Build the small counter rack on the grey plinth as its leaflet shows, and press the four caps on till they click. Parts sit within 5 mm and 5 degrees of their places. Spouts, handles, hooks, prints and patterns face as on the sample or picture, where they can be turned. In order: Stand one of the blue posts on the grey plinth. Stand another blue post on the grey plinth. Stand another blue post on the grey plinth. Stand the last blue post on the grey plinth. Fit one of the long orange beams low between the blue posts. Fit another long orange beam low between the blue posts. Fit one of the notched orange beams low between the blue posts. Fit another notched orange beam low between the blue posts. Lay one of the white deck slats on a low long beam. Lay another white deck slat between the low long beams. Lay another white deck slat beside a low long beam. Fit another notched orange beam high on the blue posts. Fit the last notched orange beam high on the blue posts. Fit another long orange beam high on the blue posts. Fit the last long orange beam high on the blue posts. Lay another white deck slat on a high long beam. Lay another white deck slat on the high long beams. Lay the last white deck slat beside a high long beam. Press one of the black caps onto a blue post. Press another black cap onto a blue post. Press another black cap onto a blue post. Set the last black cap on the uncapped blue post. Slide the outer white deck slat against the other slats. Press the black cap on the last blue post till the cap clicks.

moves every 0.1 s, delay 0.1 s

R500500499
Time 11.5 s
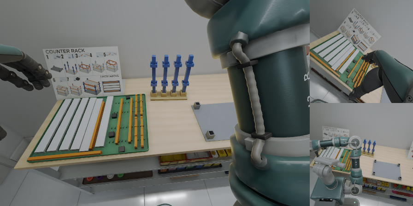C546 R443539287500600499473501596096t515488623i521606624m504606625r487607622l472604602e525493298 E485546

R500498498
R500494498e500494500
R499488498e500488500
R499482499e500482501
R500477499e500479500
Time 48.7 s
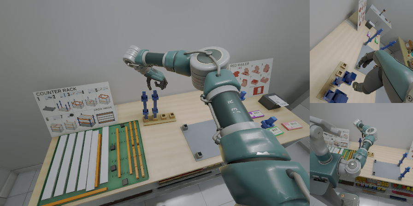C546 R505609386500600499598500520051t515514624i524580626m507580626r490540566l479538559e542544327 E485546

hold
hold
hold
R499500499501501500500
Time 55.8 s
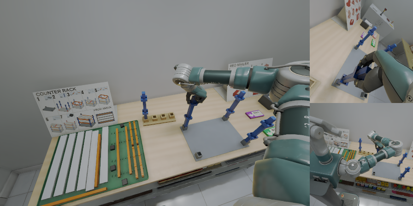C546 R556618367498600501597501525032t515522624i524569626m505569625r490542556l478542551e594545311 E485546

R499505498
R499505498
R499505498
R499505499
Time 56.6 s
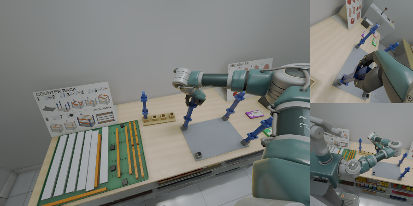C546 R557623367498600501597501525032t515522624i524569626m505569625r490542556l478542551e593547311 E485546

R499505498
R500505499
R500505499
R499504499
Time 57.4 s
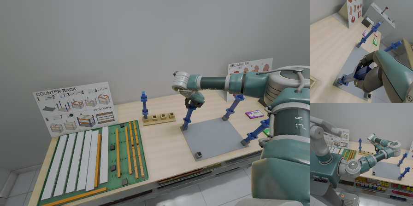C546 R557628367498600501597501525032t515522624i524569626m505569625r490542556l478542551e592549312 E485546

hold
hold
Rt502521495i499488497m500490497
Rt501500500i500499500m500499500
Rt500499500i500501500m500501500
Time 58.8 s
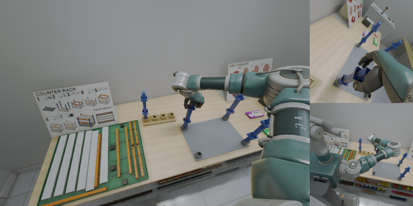C546 R557628367498600501597501525049t515515624i524578625m506579626r490541562l479539556e592549312 E485546

R499482498r500500502
R500472498l500500502
R500465499r500500502
R500463498l501500502
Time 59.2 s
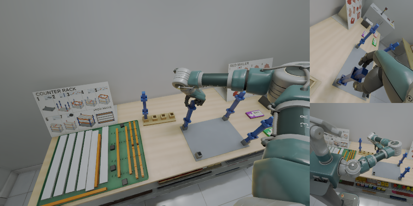C546 R557619367498600501597501525049t515515624i524579625m506579626r490541565l478539558e594544310 E485546

R499468498
R499477498
R499487499
hold
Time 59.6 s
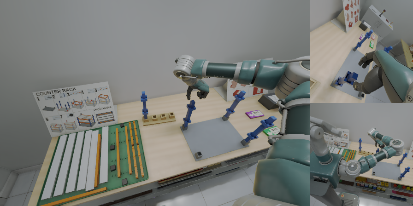C546 R557608367498600502597501525049t515515624i524579625m506579626r490541566l479539560e595541309 E485546

hold
hold
R499499498
hold
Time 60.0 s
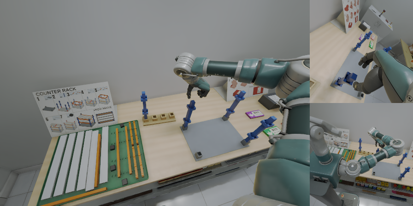C546 R557607367498600501597501525049t515515624i524579625m506579626r490541566l479539560e595541309 E485546

hold
hold
hold
hold
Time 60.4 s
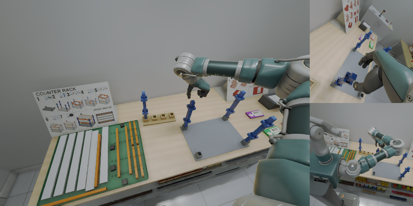C546 R557607367498600501597501525049t515515624i524579625m506579626r490541566l479539560e595541309 E485546

R493499500t500499500i500501500m500501499
R485500502500501500500m500502499
R470500506i500501500
R458500509500502500500m500501500
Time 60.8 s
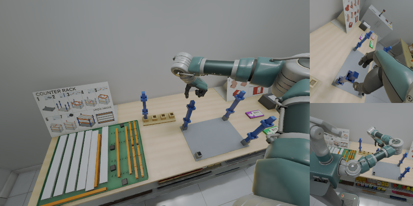C546 R551607369498600501597501524051t514514624i524579625m506580625r490541566l479539560e590541313 E485546

R448499511499503500500
R444500511499503499500e449498525
R442500511500503499500e443492522
R442500511500503500500e441493518
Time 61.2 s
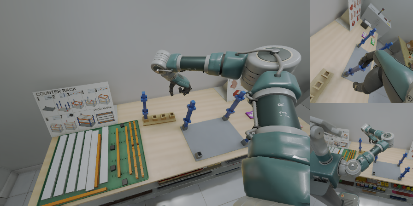C546 R532608373499600500598501520051t514514624i524580625m506580625r490541566l479539560e576541320 E485546

R443499512500503500500
R443500512500502500500
R443500512500502500500
R444500511500503500500
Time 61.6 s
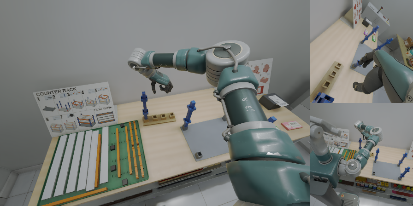C546 R507608379500600500599500516051t515514624i524580625m506580625r490541566l479539560e545541326 E485546

R449500509500503500500
R457500508500502500500
R472503505
R486506502
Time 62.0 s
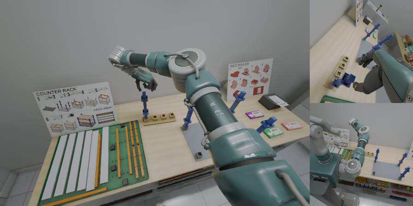C546 R491608383500600499599500513051t515514624i524580625m506580625r490541566l479539560e528545325 E485546

R496505500
hold
hold
hold
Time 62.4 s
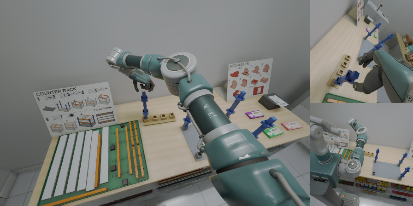C546 R488610384500600499599500513051t515514624i524580625m506580625r490541566l479539560e522547324 E485546

R499504498500501500500
R499509498
R499517498
R499523498501500500500
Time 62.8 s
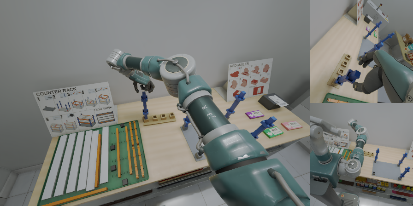C546 R488614384500600499599500512051t515514624i524580625m506580625r490541566l479539560e522550324 E485546

R500527498
R500527498
R500520498
R499513498
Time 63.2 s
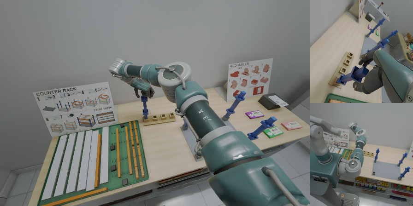C546 R488624384500600500599500512051t515514624i524580625m506580625r490541566l479539560e521554324 E485546

R499506498
hold
hold
Rt500503500i500497500m500498500
Rt500505500i500495500m500495500
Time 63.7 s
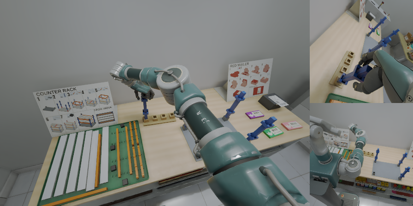C546 R488626384500600500599500512051t515514624i524579625m506580625r490541566l479539560e520557324 E485546

Ri500495500
Rt500504500i500495500m500496500
Rt500504500i500495500m500496500
Rt500504500i500495500m500496500
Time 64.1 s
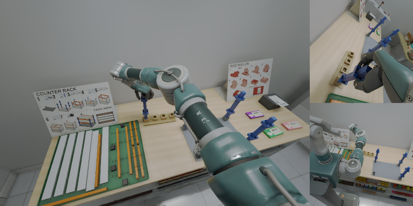C546 R488626384500600500599500512040t515519624i524573625m506575625r490541566l479539560e520557324 E485546

Rt500504500i500495500m500496500
Rt500499500i500501500m500496500
Rt501507499i499497500m500498500
Rt502523494i498490497m500492497r500500497l500500498
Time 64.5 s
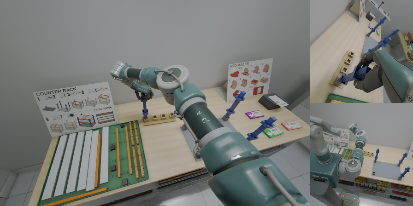C546 R488626384500600500599500512037t514519625i524571626m506571625r490541566l479539560e520557324 E485546

Rt504536487i498482495m499486494l500500497
Rt504539485i498480494m499482493r500500497
R500498498i498479494m499482493r500500497l501500497
R500496498
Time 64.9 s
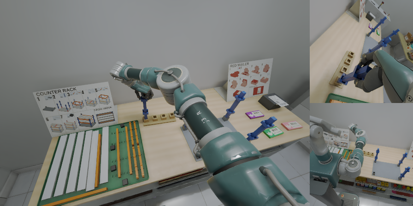C546 R488626384500600500599500512032t515523624i524570625m506571625r490541563l479539557e520557324 E485546

R500492498r500500497l501501498
R500485498r500500497l500500498
R500478497
R500473497r499501497l500500498
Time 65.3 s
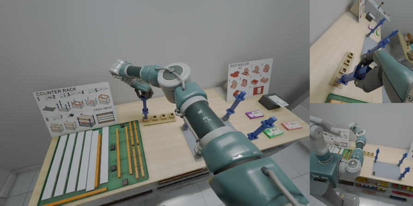C546 R488621384500600500599500512032t515523624i524570625m506571625r491540559l479539554e521553324 E485546

R500474498
R499483498
R499493498r500501498l500501499
hold
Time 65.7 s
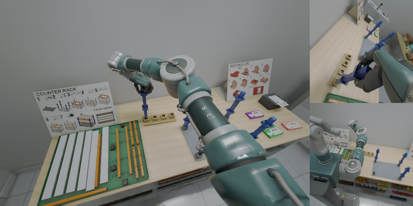C546 R488614384500600500599500512032t515523624i524570625m506571625r490541557l479540552e522550324 E485546

hold
R502499496500498500500r500501499l500501499
R506499493500495500500
R512499489500490500500
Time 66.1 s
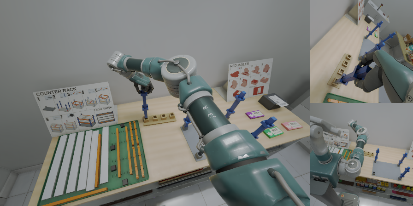C546 R489614383500600500599500515032t515523624i524570625m506571625r490543556l478541551e525548325 E485546

R517499485500486500500
R521499482500483500500
R523498480501481500500
R523499479500480500500
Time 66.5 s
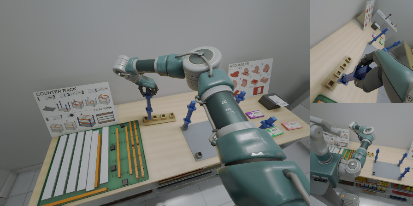C546 R497614376499600500593500537032t515523624i524570625m506571625r490543556l478541550e542543326 E485546

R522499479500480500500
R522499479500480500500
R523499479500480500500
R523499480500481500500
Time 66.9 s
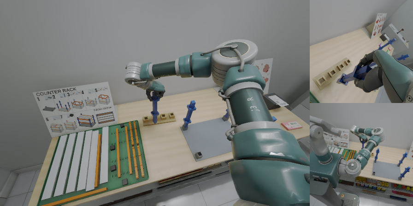C546 R507614368499600500579501562032t515523624i524570625m506571625r490543556l478541550e560538324 E485546

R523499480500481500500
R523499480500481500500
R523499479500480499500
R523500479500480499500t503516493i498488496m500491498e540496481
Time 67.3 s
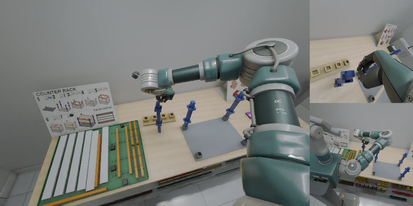C546 R516614361499600500559501581000t516551615i523557622m505555619r490543556l478541550e576537319 E485546

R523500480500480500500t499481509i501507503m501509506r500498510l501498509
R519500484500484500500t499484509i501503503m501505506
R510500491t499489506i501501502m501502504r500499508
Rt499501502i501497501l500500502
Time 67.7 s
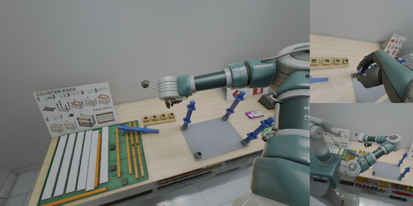C546 R523614355499600500540501592008t515536624i523560625m506560625r490540565l479539559e588536313 E485546

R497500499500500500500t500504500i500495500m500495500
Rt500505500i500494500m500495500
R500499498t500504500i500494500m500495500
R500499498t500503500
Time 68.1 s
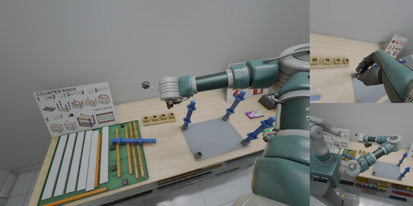C546 R524614355499600500540501592000t515542624i524554626m506553625r490541566l479539559e589536312 E485546

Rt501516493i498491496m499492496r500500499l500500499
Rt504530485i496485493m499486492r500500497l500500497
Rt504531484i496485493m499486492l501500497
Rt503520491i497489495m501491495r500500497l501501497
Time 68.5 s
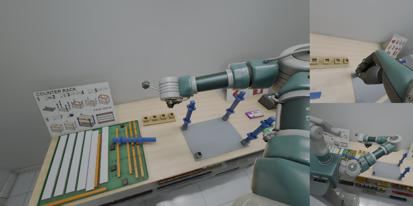C546 R523614355499600500540501592000t515550622i524552625m503546622r490540563l479539557e589536312 E485546

R499501498t502507496i499493497m502499500r500500497l501501498
R500506498t500499500i500497499m501503502r500500497l500500498e501507499
R499513498t499496500i500498499m501504502r500500497l500500498e501515499
R499520499i499499500l500500498e502522499
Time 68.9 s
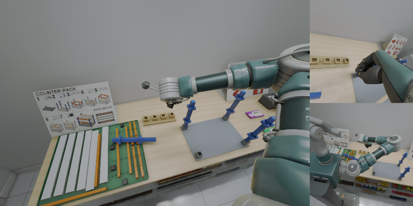C546 R523614355499600500540501592000t516548622i525553626m505548623r490540560l479540554e589536312 E485546

R499525499r500501499l500501499e501525500
R499530499m500504502e500527501
R499528498t498498500r500501501l500500501e501527501
R499521498i500498499m499504502e502522500
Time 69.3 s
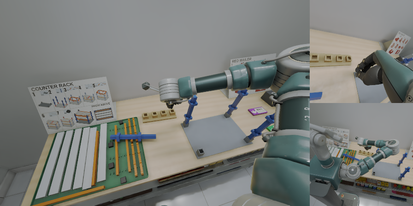C546 R523616355499600500540501592000t516547622i525554626m505548623r490541559l479541553e589536313 E485546

R500516499t499498500e502518499
R499516499l500500501e501517499
R499518499t499498501e501520499
R499520498e501522499
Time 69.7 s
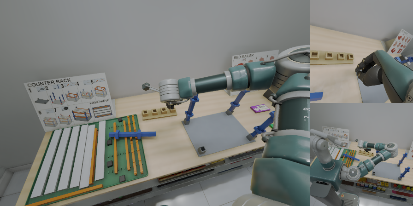C546 R523616355499600500540501592000t516546621i525553626m505550625r490542560l478540555e589537313 E485546

R500521498e502523499
R500520498e502522499
R499520499i499498500e501521500
R499518499e501520500
